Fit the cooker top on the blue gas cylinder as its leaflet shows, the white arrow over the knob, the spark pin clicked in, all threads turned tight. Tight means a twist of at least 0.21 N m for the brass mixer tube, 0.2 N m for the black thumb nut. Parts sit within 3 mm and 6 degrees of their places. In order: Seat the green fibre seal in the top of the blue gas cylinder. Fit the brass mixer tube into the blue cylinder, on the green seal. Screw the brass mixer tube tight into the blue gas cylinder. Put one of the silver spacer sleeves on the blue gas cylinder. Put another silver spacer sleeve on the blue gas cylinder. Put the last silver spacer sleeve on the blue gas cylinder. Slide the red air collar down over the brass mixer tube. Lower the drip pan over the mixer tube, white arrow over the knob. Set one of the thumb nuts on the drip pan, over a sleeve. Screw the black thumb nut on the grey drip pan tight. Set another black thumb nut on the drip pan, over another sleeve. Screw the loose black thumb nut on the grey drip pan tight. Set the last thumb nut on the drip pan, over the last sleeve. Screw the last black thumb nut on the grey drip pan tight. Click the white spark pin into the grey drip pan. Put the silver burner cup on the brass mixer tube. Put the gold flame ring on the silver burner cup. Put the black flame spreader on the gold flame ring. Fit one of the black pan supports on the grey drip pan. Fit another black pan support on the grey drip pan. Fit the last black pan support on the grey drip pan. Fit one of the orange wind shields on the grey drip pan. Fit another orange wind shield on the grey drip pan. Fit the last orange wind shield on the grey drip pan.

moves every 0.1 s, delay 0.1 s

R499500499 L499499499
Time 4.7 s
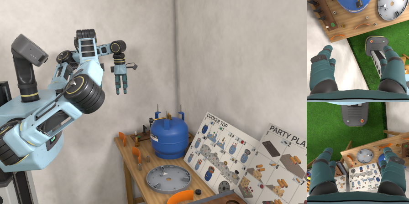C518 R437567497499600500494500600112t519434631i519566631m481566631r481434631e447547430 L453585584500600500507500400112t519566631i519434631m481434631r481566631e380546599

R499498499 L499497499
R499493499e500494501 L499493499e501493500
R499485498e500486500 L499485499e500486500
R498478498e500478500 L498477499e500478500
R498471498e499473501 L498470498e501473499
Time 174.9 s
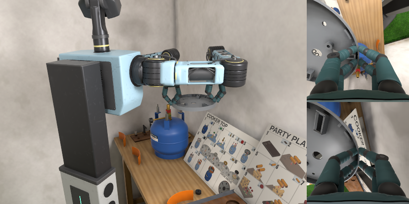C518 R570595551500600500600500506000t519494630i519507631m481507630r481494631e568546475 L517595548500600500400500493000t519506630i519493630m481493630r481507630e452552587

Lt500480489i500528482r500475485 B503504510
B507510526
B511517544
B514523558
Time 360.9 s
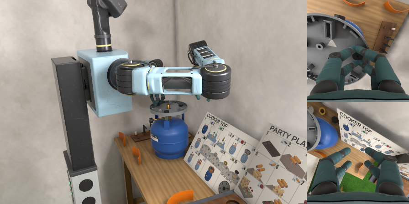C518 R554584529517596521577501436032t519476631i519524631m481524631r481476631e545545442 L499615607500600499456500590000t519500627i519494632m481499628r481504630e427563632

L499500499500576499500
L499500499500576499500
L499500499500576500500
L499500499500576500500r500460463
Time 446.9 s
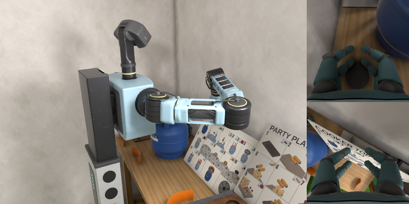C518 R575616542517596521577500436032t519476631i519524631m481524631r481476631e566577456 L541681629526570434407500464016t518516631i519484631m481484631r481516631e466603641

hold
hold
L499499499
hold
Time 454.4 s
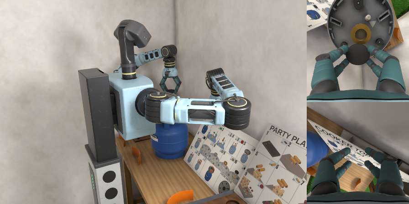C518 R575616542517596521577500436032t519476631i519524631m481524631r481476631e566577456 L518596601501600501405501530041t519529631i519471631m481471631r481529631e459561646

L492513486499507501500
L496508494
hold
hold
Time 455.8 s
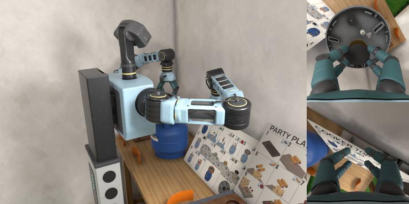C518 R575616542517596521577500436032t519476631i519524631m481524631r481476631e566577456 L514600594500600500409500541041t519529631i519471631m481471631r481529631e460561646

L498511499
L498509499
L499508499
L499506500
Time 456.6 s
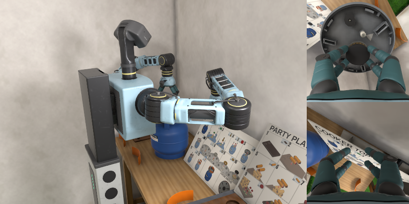C518 R575616542517596521577500436032t519476631i519524631m481524631r481476631e566577456 L514606594500600501409500541041t519529631i519471631m481471631r481529631e460563646

hold
L499500500t500492498i501512497m501512497r501488497
Lt500497499i500504499m500504499r500496499
Lt500501500i500499500m500499500r500501500
L499498499t500503500i500497500m500497500r500503500
L499492499t500504500i500497500m500497500r500503500
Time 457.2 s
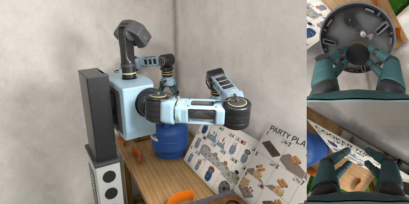C518 R575616542517596521577500436032t519476631i519524631m481524631r481476631e566577456 L514606594500600501409500541044t519530631i519470631m481470631r481530631e460564646

L499485499
L499478499t500501500
L499475499i500499500m500499500r500501500
L499476499m500499500r500501500
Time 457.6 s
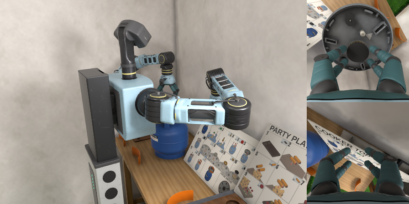C518 R575616542517596521577500436032t519476631i519524631m481524631r481476631e566577456 L514601594500600501409500541049t519533630i519467631m481468631r481532631e461561646

L499480499t500501500
L499487499r500501500
hold
hold
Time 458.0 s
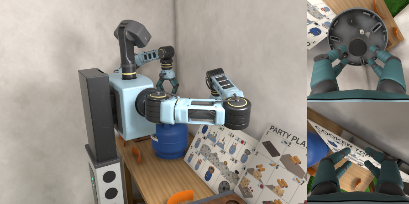C518 R575616542517596521577500436032t519476631i519524631m481524631r481476631e566577456 L514595594500600501409500541050t519533630i519467631m481467631r481533631e461560645

L499499500
hold
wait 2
B499500501
B491497509
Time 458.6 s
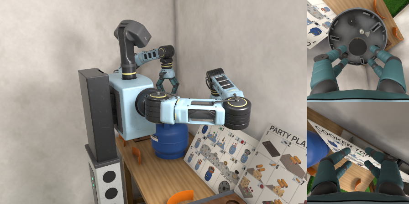C518 R575616542517596521577500436032t519476631i519524631m481524631r481476631e566577456 L514595594500600501409500541050t519534630i519467631m481467631r481533631e461560645

B477491524
L497499498501501499500 B463485540
L494497495 B454482549
B454482549
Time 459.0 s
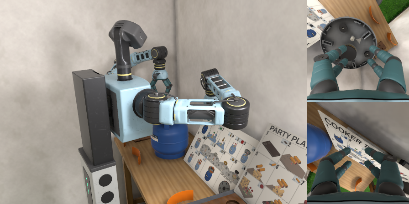C518 R563615543515596523583500444032t519476631i519524631m481524631r481476631e563577456 L497595589500600501405500532050t519534630i519467631m481467631r481533631e439560635

L500499498500500500500 B462485540
B477491525
hold
hold
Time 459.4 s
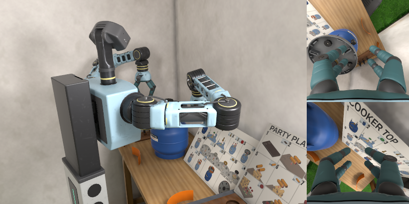C518 R552615542514596524587500450032t519476631i519524631m481524631r481476631e559577456 L482595582500600502403500524050t519534630i519467631m481467631r481533631e422560624

hold
hold
hold
hold
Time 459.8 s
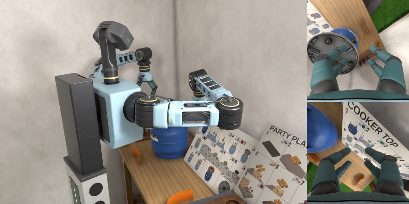C518 R553616543513596524587500450032t519476631i519524631m481524631r481476631e560577456 L484595584500600501403500525050t519534630i519467631m481467631r481533631e423560625

hold
hold
hold
hold
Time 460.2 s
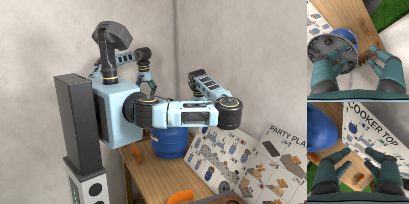C518 R553616543513596524587500450032t519476631i519524631m481524631r481476631e559577456 L484595584500600501403500525050t519534630i519467631m481467631r481533631e423560625

hold
hold
hold
L498506509500498500500t500490500i500510500m500511500r500490500
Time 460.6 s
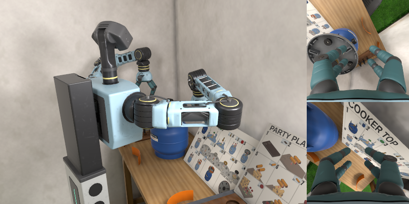C518 R553616543513596524587500450032t519476631i519524631m481524631r481476631e559577456 L484595583500600501403500525050t519534630i519467631m481467631r481533631e423560625

L496513520500496500500t500488500i500512500m500512500r500488500
L494521534500493500500t500488500i500512500m500512500r500488500
L492527545500490500500t500499501i500502500m500502500r500498500
L491533554500488500500t500494498i500510497m500510497r500490497
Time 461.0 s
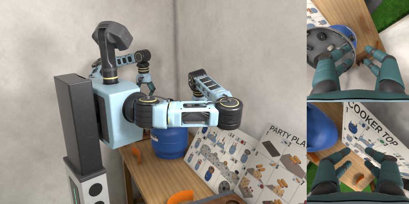C518 R553616543513596524587500450032t519476631i519524631m481524631r481476631e559577456 L482601592500600501402500518028t519522631i519478631m481478631r481522631e416564625

L491538561500486500500t500499500i500502500m500503500r500498500
L493541564501486500500t500492498i500511497m500512497r500489497
L497542566501486500500t500498501i500500501m500500501r500500501
L503543566501486500500t500497500i500506499m500506499r500494499
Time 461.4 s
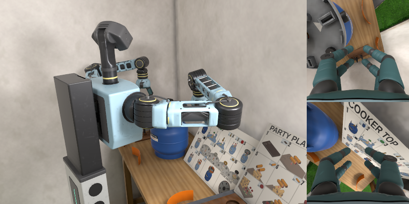C518 R553615543513596524587500450032t519476631i519524631m481524631r481476631e559577456 L479614613500600500400500503016t519517630i519485629m481486629r481515629e405571624

L509543565501485500500t500503501i500497501m500497501r500503501
L516543564501485500500t500501501i500497501m500497501r500502501
L522543562501485499500e525506504
L528543559502486499500i500498501e534506506
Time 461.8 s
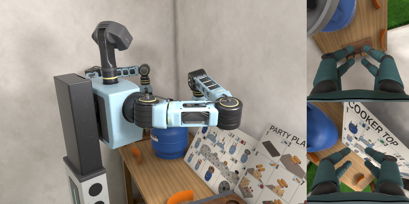C518 R553615543514596524587500450032t519476631i519524631m481524631r481476631e559577456 L483628634499600499401499486020t519518631i519483630m481483630r481517630e408575625

L532544557502486499500e541508504
L533545552502486499500e546511502
L531545547502487499500
L525544537502488499500
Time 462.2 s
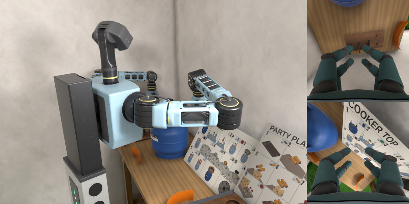C518 R553616543514596524587500450032t519476631i519524631m481524631r481476631e559577456 L493643653499600498404499471020t519518631i519482631m481483631r481517631e422578626

L519541527502490499500
L512533517502492499500
L507525509501495499500
L503514503501497499500
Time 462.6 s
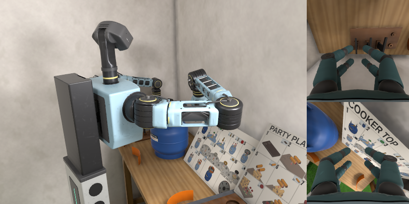C518 R553616543514596524587500450032t519476631i519524631m481524631r481476631e559577456 L497655661499600499408499461020t519518631i519482631m481483631r481517631e432583625

hold
L500501499
hold
hold
hold
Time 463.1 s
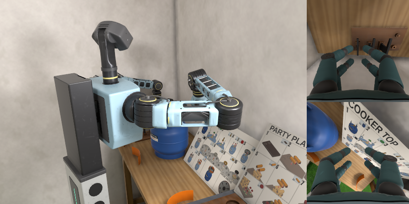C518 R553616543513596524587500450032t519476631i519524631m481524631r481476631e559577456 L498657661500600500408500460020t519518631i519482631m481483631r481517631e432584625

hold
L500503499
L500508499
L500514499
L500518499
L500521499501499500500
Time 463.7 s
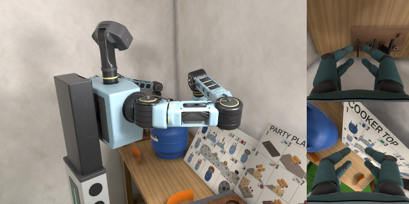C518 R553616543513596524587500450032t519476631i519524631m481524631r481476631e559577456 L498660661500600500408500460020t519518631i519482631m481483631r481517631e433585625

L499522499
L499519499
L499515499
L500509499500500499500
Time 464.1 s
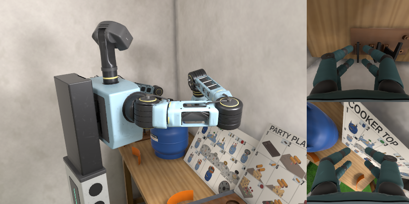C518 R553616543513596524587500450032t519476631i519524631m481524631r481476631e559577456 L498667661499600500409500460020t519518631i519482631m481483631r481517631e435588624

L499505499
L499502499
hold
hold
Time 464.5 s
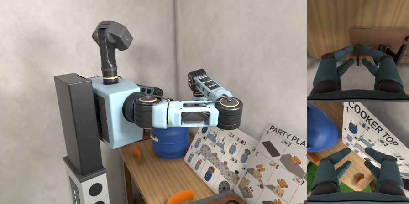C518 R553616543513596524587500450032t519476631i519524631m481524631r481476631e559577456 L498670661500600500409500460020t519518631i519482631m481483631r481517631e435589624

hold
Lt500495500i500504500m500504500r500496500
hold
Lt500495500i500505500m500504500
Lt500495500i500505500m500504500r500496500
Lt500495500i500504500m500504500r500496500
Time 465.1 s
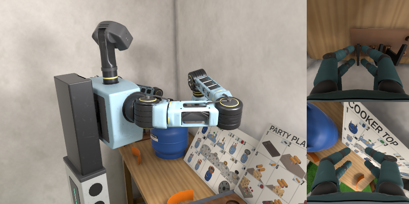C518 R553616543513596524587500450032t519476631i519524631m481524631r481476631e559577456 L498670661500600500409500460011t519513631i519486631m481486631r481514631e435589624

Lt500495500i500504500m500504500r500496500
Lt500494499i500505500m500504500r500496500
Lt500499499i500500501m500504500r500496500
Lt500499499i500501499m500501500r500499500
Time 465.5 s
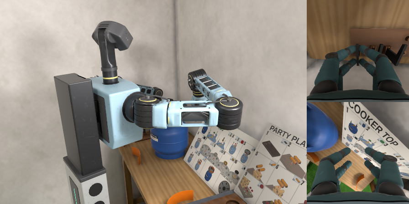C518 R553616543513596524587500450032t519476631i519524631m481524631r481476631e559577456 L498670661500600500409500460004t519508631i519489631m481490631r481510631e435589624

Lt499493497i500511495m500509496r500492496
Lt500487494i500520490m500517491r500483491
Lt500484492i500524487m500523487r500478487
L499496499r500479488
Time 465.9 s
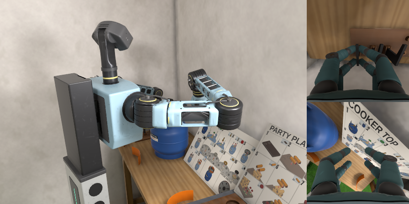C518 R553616543513596524587500450032t519476631i519524631m481524631r481476631e559577456 L498670661500600500409500460001t519507630i519490631m481491630r481508630e435589624

L499491499
L499485499
L499480498e499489503
L500475498
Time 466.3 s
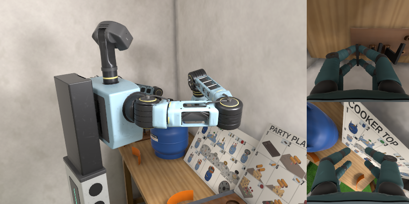C518 R553616543513596524587500450032t519476631i519524631m481524631r481476631e559577456 L498667661500600500409500460000t519507630i519490631m481492630r481508630e434587624

L500469499
L499459499
L499448498
L498436496
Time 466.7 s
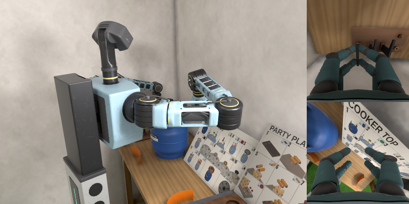C518 R553616543513596524587500450032t519476631i519524631m481524631r481476631e559577456 L498656661500600500408501460000t519507630i519490631m481492630r481508630e431582626

L496427492
L493422485500498501500e486473502
L489422476500493501500e482472501
L485427465500485501500
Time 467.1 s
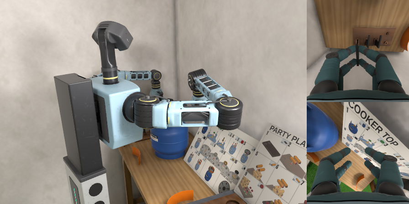C518 R553616543513596524587500450032t519476631i519524631m481524631r481476631e559577456 L497637659501600500409501459000t519507630i519490631m481492630r481508630e427576626

L480435454499475500500
L477445443499466501500
L476453435499458501500
L479459430499453501500
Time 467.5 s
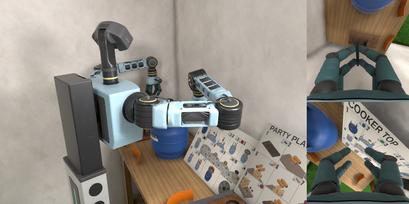C518 R553616543513596524587500450032t519476631i519524631m481524631r481476631e559577456 L491612643501600501424501435000t519507630i519490631m481492630r481508630e416569626

L486462427499450501500
L496463425499449501500e508483498
L506464425499449501500
L514466426499451501500
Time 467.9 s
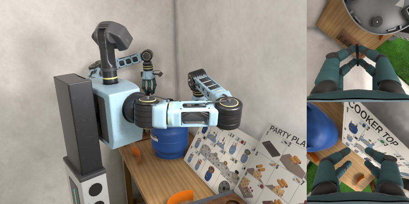C518 R553615543513596524587500450032t519476631i519524631m481524631r481476631e559577456 L488600620500600501470501405000t519507630i519490631m481492630r481508630e415564625

L520470428499455500500
L521478434499462500500
L519491443499470500500t500486494i500524487r500480489
L515503457499478500500
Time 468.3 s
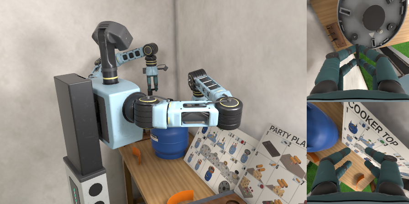C518 R553616543513596524587500450032t519476631i519524631m481524631r481476631e560577456 L494591600500600501514501401000t519507630i519490631m481492630r481508630e425558624

L509512472499486500500e517495496
L504513485499492500500
L501509494499496500500
hold
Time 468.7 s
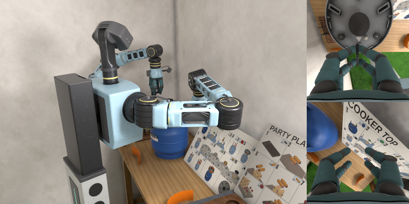C518 R553616543513596524587500450032t519476631i519524631m481524631r481476631e560577456 L499593589499600501534501406000t519507631i519490631m481492630r481508630e432555623

hold
hold
hold
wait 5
L499504498500501499500
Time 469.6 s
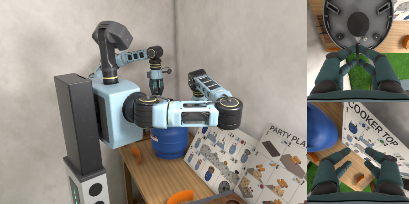C518 R553616543513596524587500450032t519476631i519524631m481524631r481476631e559577456 L499595589499600500535500406000t519507631i519490631m481492630r481508630e433556623

L499508498501502499500
L498512498501503499500
L498512498501503500500
L498510499
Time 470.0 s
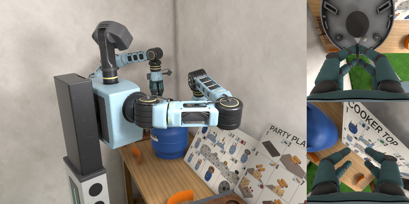C518 R553616543513596524587500450032t519476631i519524631m481524631r481476631e559577456 L499598588500600501533501405000t519507631i519490631m481492630r481508630e432557623

L499508499
L499507499
L499508499
L499509499
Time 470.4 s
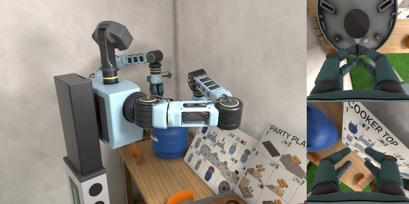C518 R553616543513596524587500450032t519476631i519524631m481524631r481476631e559577456 L499601588500600501532501405000t519507631i519490631m481492630r481508630e432558623

L499510500
L499507499
L499504499
hold
